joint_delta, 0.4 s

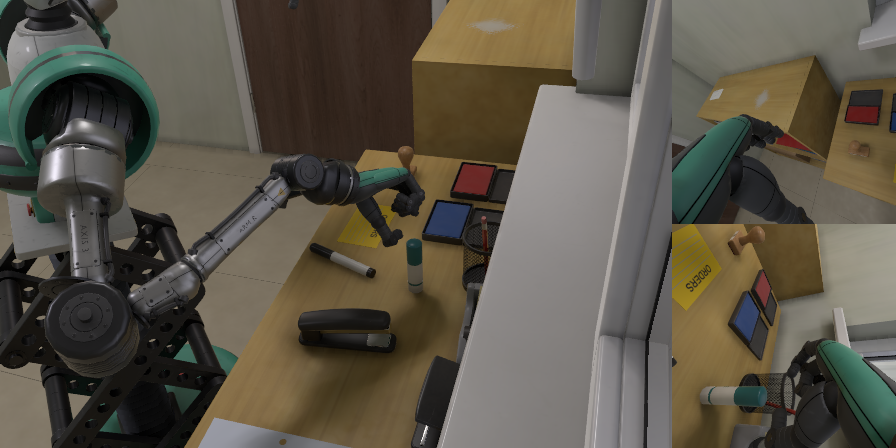R joints -29 55 32 136 38 -51 -15, 449 -390 123, 42 -44 -79, 83 55 14, 24, tips 16 20 106, 16 75 108, 6 43 74, -10 40 66, -21 39 59. L joints 120 21 -79 95 77 -97 71, 499 -14 374, 0 0 -100, -100 0 0, 96, tips 15 12 123, 21 -106 124, 4 -106 125, -13 -107 122, -28 -104 102. Torso joints 234. Camera 37 -1143 775, 29 75 -59, 90 -42 -9

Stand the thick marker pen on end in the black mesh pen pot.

R498517472491621452563499t500500500i500500500m500500499r500500499l500500500 L501500500499500500499500
